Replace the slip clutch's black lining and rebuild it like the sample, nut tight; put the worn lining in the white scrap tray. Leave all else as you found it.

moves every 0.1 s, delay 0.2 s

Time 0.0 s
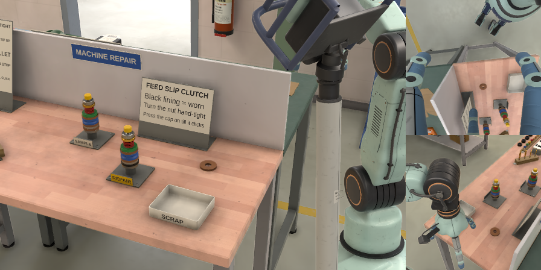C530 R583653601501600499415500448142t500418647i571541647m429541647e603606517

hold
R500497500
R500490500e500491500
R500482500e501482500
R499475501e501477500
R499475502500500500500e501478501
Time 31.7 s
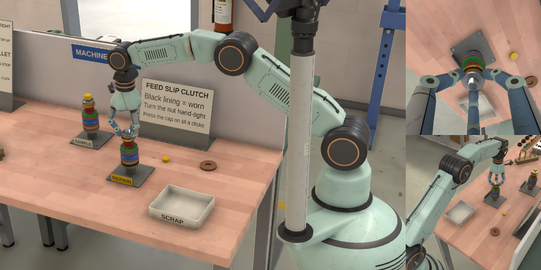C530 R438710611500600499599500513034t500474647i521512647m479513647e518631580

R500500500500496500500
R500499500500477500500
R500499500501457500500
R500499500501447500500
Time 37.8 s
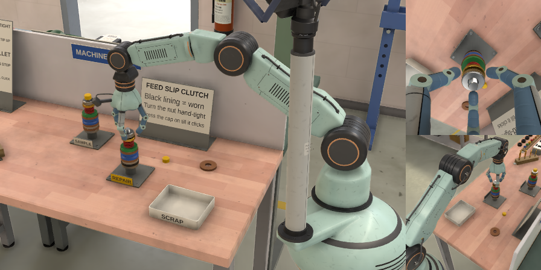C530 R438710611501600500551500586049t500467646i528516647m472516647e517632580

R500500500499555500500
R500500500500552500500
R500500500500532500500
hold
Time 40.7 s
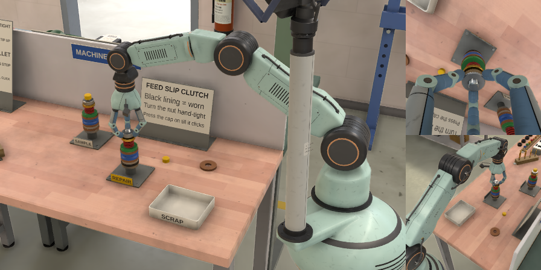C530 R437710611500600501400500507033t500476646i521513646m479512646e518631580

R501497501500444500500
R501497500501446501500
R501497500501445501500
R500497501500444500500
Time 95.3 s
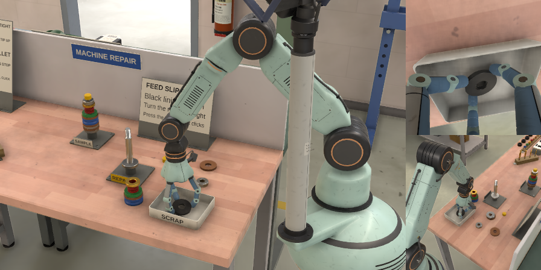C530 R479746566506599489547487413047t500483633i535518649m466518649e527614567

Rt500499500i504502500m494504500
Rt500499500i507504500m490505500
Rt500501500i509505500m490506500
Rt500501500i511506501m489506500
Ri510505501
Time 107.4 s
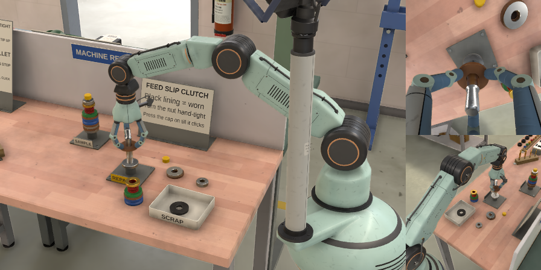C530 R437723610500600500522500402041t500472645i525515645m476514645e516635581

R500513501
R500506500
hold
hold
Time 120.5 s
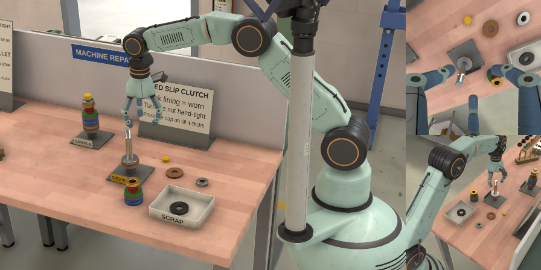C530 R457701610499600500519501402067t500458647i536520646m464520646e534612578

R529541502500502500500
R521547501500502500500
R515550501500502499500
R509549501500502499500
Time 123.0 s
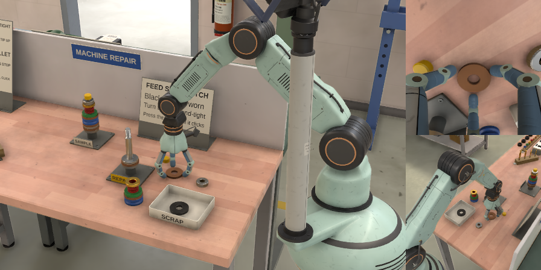C530 R473748611500600500513500401063t500460647i534519646m466520646e528621585

Rt500506500i497498500
Rt500506497i492494497m508495497
Rt500513495i483489493m517490493
Rt500519492i476485489m524486488
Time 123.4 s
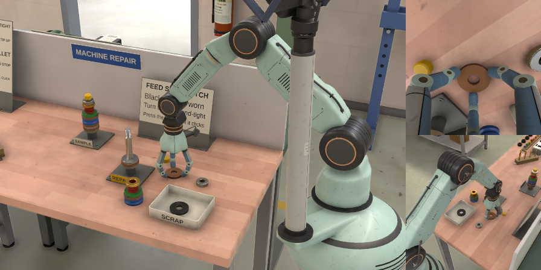C530 R473747611500600500513500401052t500467647i530518647m471517647e528621585

Rm523487489
Rt500514495i483490493m517491493
Rt500507498i490494496m511495496
Ri489493496m512495496
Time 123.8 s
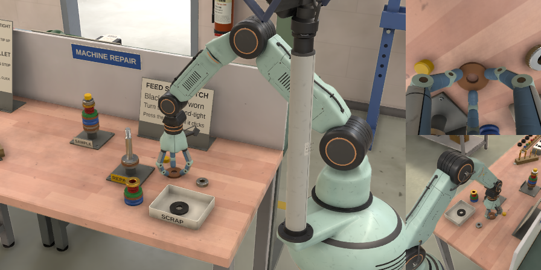C530 R473747611500600500513500401041t500472645i525515645m475513645e528621585

Rt500509497i488493495m513494495
R500501500t500510497i487492495m514493495
R500497500t500511496i486492494m515493494
R500491500i485491493m517492493
R500484500t500512495i485490493m518492492
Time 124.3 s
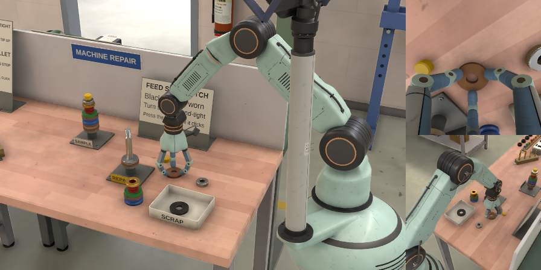C530 R473746611500600500513500401041t500472645i524515645m474513645e529621585

R500477500500502500500t500513495i484489492m519491492
R499472500500503500500
R498467500500504500500
R497461499500505500500
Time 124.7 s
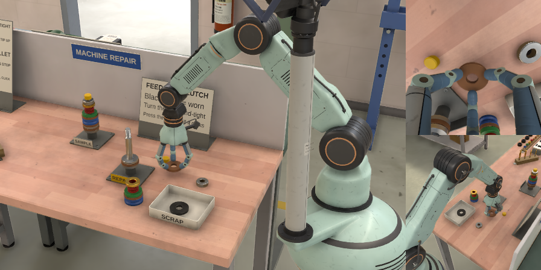C530 R473737611500600500511500401041t500472645i524515645m474513645e532616583

R494455499500506500500
R491452499500506500500
R487453499499506500500
R482455499499507500500
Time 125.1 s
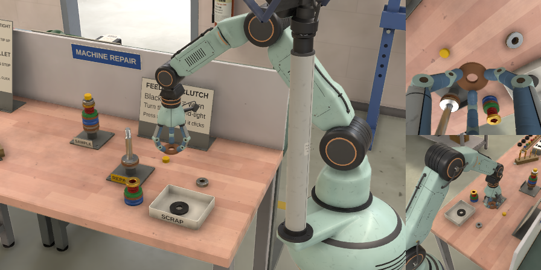C530 R471718611499600501502501400041t500472645i524515645m474513645e538609579

R474458500500508500500
R468465500500508500500
R459473499500507500500
R454483498500507500500
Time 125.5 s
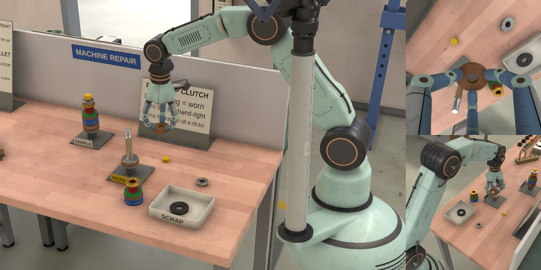C530 R460700611499600501491500400041t500472645i524515645m474513645e536610578

R455496499499506500500
R460505499499505500500
R473511500500504500500
R487512500501503501500
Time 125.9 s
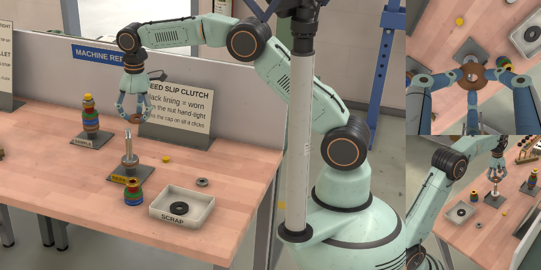C530 R439697611500600500481500402041t500472645i524515645m474513645e522625579

R496507500
hold
R500501500
hold
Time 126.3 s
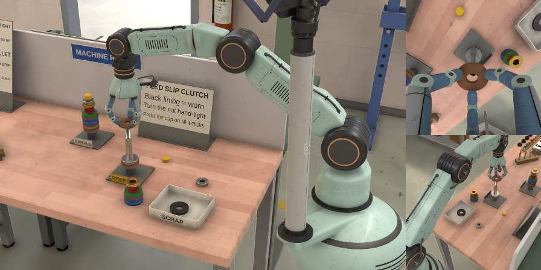C530 R437699611500600501479501402041t500472645i524515645m474513645e519629579

hold
hold
R501504500
R501509500499500500500
R500513500
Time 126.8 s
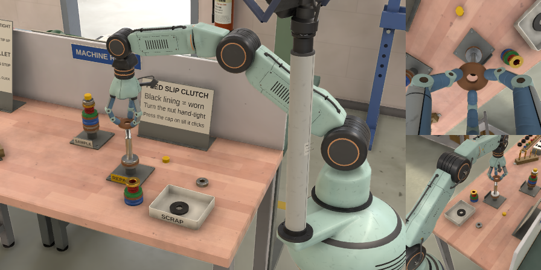C530 R438700611500600501479501402041t500472645i524515645m474513645e519629579

R500514500
R500514500
R500512500500498500500
R500509500501493500500
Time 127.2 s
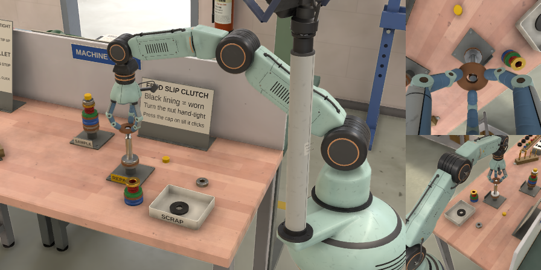C530 R438706610500600500479500402041t500472645i524515645m474513645e519630580

R500507500501488500500
R500506500500485500500
R500506500500483500500
R500506500500483500500
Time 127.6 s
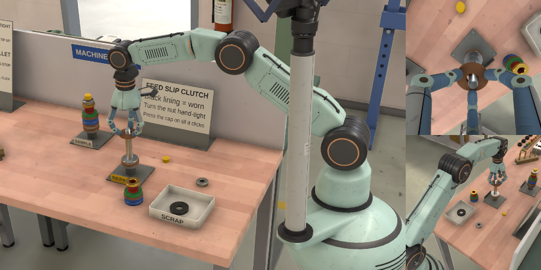C530 R438710610500600500495500400041t500472645i524515645m474513645e518630580

R500508500500484500500
R500512500500487500500
R500518501500492500500
R500523501500496500500
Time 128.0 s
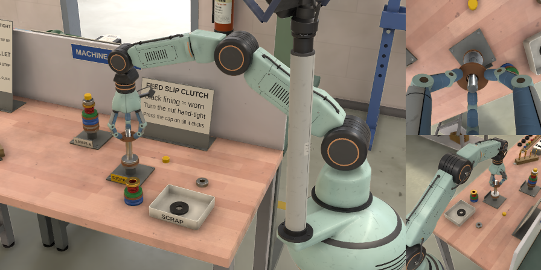C530 R438713610500600500516500401041t500472645i524515645m474513646e517631580

R500527501
R500528501
R500525501501500500500
R500518501
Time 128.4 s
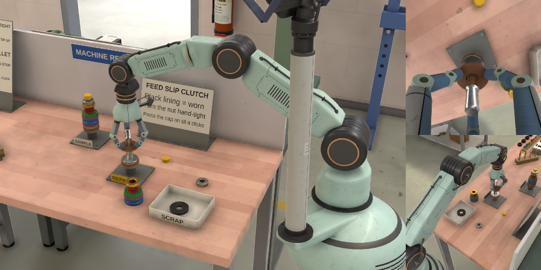C530 R438723610500600499522499402041t500472645i524515645m474513646e516635581

R500511500
hold
hold
R500501501
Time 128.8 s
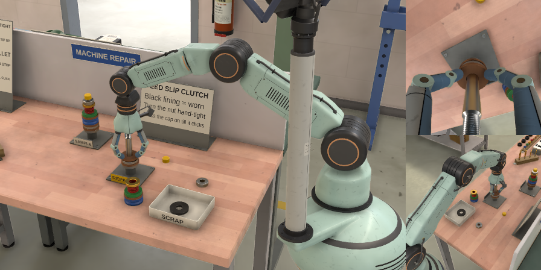C530 R438730610500600500522500402041t500472645i524515645m474514646e515637582

hold
Ri483489492m519490491
Rt500507497i489493495m513494494
Rt500496500i501500500m500501499
Rt500488502i510505502m492506501
Rt500486502i512506502m490507501
Rt500490501m490507501
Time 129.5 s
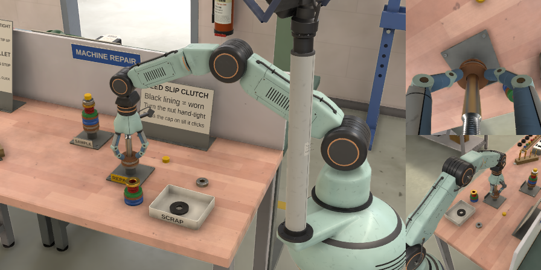C530 R438730610500600500522500402042t500472645i524515645m474514645e515637582

Rt500496500i505502500m495503500
Rm498501500
R500500500
R500493500
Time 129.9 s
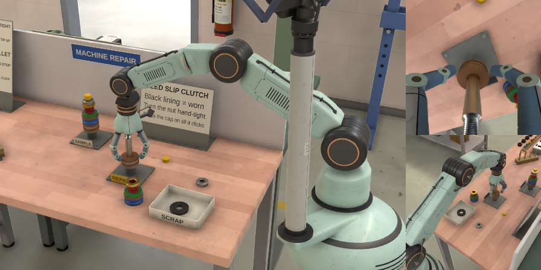C530 R438730611500600501522501402065t500459646i535520647m465521646e515637581

R500484500
R500471499
R500461499
R500457500
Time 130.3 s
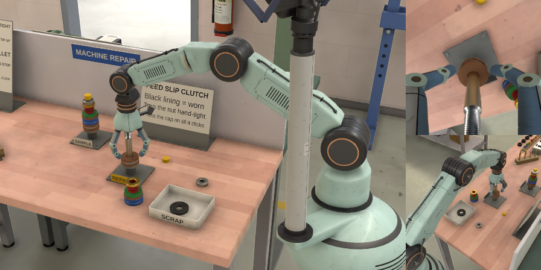C530 R438725611500600500522500402065t500459646i535520646m465521646e516634581

R501458500
R500463499499501500500
R500469497499503500500
R502478488500508499500
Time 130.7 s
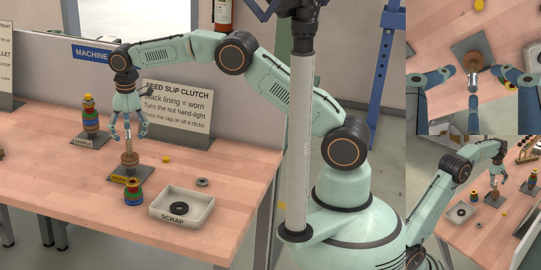C530 R438705610499600500521500402065t500459646i535520646m465521646e519629580

R505486476500513499500
R507494465500516500500
R507501459500518500500
R507507459499519500500
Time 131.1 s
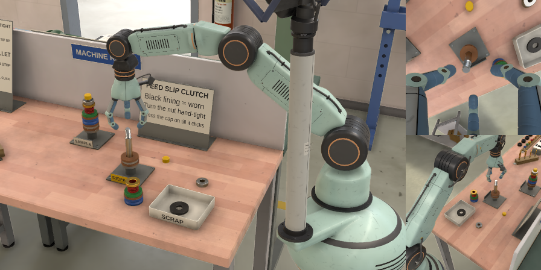C530 R439698601500600500504500400065t500459646i535520646m465521646e522623575

R506512464499518500500
R505518470499518500500
R504522474500518500500
R503528478500518499500
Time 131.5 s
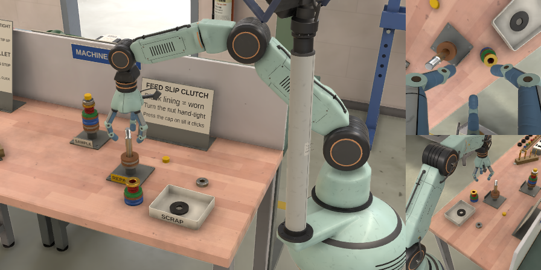C530 R442703585499600500476500403065t500459646i535520646m465521646e525617568

R503532483499517499500
R502536488499517500500
R501536493500517501500
R501530497500513500500
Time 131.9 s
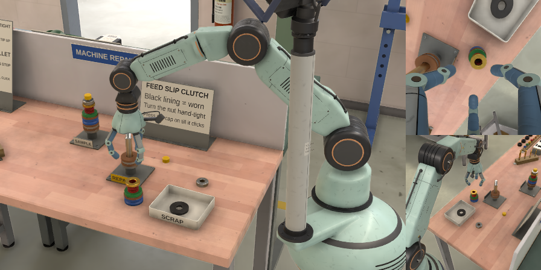C530 R443717577500600500451500413065t500459646i535520646m465521646e523619565

R500520499500508500500
R500510500
R500503500
hold
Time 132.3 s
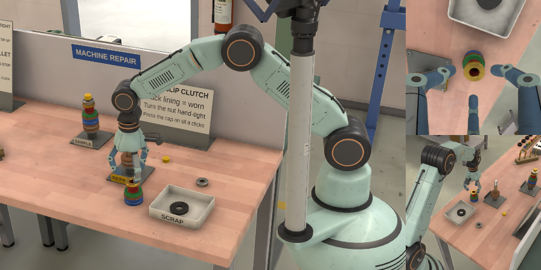C530 R444726576500600500439500420065t500459646i535520646m465521646e520622565

hold
R500508500
R500518500
R499527500
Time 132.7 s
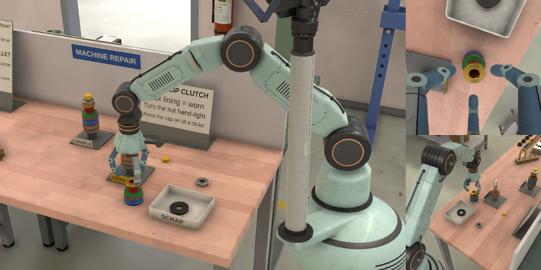C530 R444728576500600500440500420065t500459646i535520646m465521646e519622565

R499532500
R500532500500501500500
R500530500
R500522500
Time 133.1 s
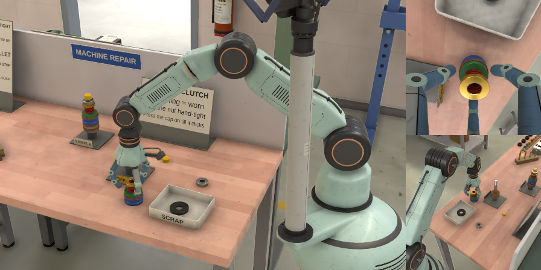C530 R444741576500600500439500421065t500459646i535520646m465521646e515628566

R500513500
R500506500
hold
hold
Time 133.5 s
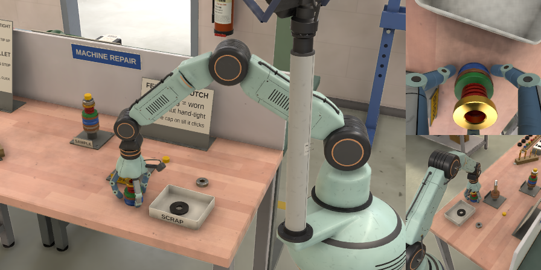C530 R444748576500600500439500421065t500459646i535520646m465521646e513632567

R500500499t500506500i495497500m505497500
Rt500512500i490494500m510494500
R500500500t500512500i490494500m510494500
Rt500505500i493496500m510494500
Rt500506498i492496497m506496498
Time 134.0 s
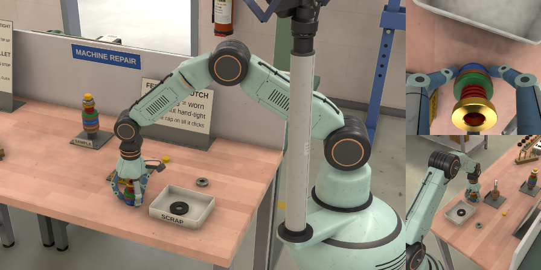C530 R444748576500600500439500421053t500466647i531518647m470517647e513632566

Rt500518493i477487490m520488491
Rt500529487i465480480m532481481
Rt500531485i462478477m536479478
hold
Rt500530486i463478478m535479479
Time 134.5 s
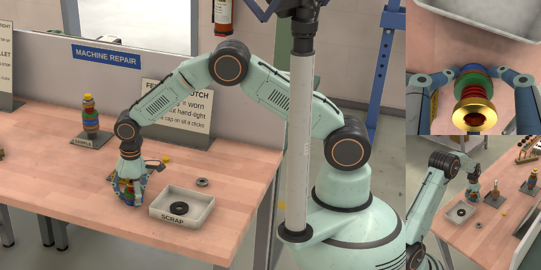C530 R444748576500600500439500421050t500467646i529517646m472517646e513632567

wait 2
R500497500
R500493500
R500486500
R500480500
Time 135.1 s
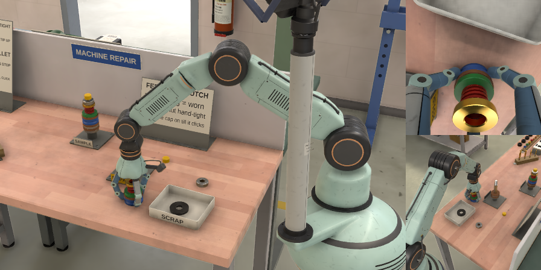C530 R444747576500600500439500421050t500468646i529518646m472517646e513631567

R500471500500501500500
R500466501500502500500
R500460502500502500500
R500456504499503500500
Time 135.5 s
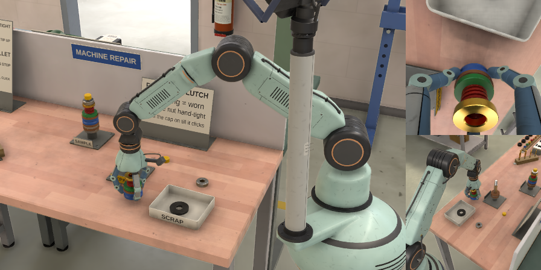C530 R443736576500600500438500422050t500468646i529518646m472517646e516626566

R500451507499503500500
R499449512500503500500
R498449517500504500500
R497453522500504500500t500529487i464477478m535480478
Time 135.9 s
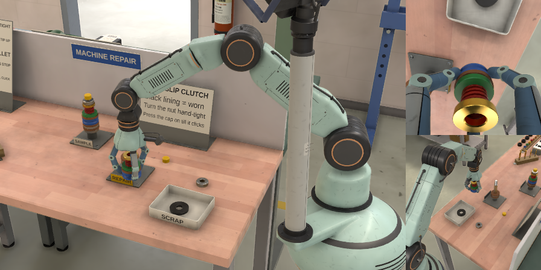C530 R443716579500600500434500425050t500468646i529518646m472517646e523619566

R495459530500504500500
R494467536500503500500
R493478542500503500500
R492488544500503500500
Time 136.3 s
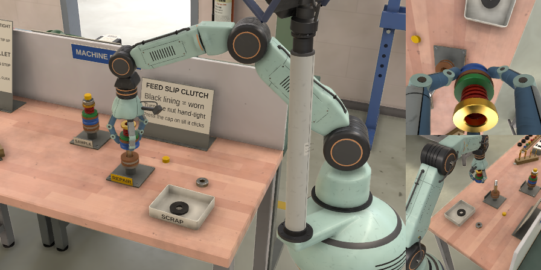C530 R441700590500600500430500428050t500468646i529517646m472517646e524619571

R493499539500503500500
R495505530501503500500
R497508518
R499508508
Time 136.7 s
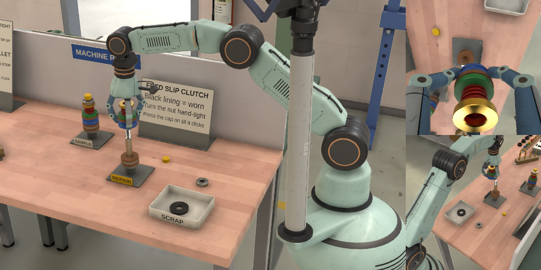C530 R438697607500600499427499431050t500468646i529517646m472517646e520627579

R500504502
R501500500500501500500
hold
R501498499500500500500
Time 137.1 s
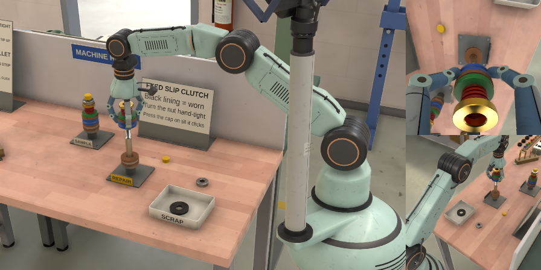C530 R437700611500600500427500432050t500468646i529517646m472517646e519629580

R500499499
R500502499
R501506500
R501510500
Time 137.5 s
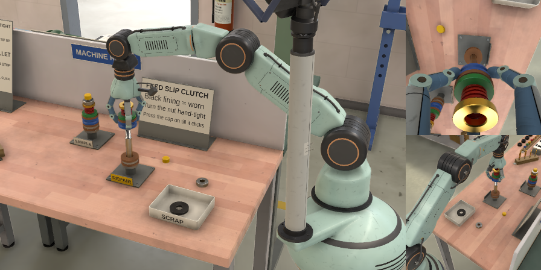C530 R437701611500600500426500433050t500468646i529517646m472517646e519629580

R501512500
R501513500500499500500
R500510500500497500500
R500507500500492500500
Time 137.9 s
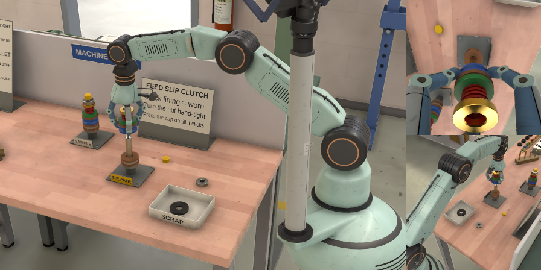C530 R438707611500600500427500432050t500468646i529517646m472517646e518630580

R500505500500488500500
R501504500500485500500
R501504500500483501500
R501505500500482501500i464476477
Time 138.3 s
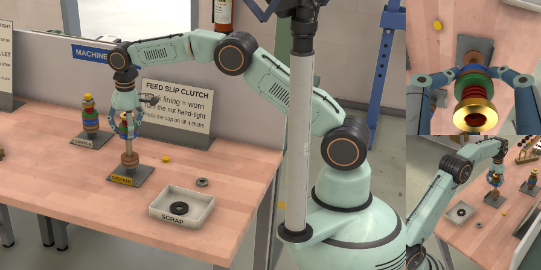C530 R438711611500600500439500421050t500468646i529517646m472517646e518631580

R500505500501482500500
R501509499501483499500
R501513500500483500500
R501515500500483500500
